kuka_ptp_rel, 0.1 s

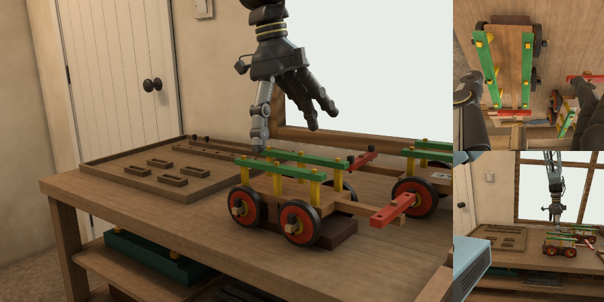R joints 29 43 7 95 -17 38 -17, 721 -330 998, 4 -14 -99, 99 10 3, 152, tips 0 -89 177, 30 125 157, 0 87 179, -30 123 158. Torso joints 603. Camera 123 -890 1181, 60 76 -26, 77 -63 -6

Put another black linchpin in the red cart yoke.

GRIP(151.7)
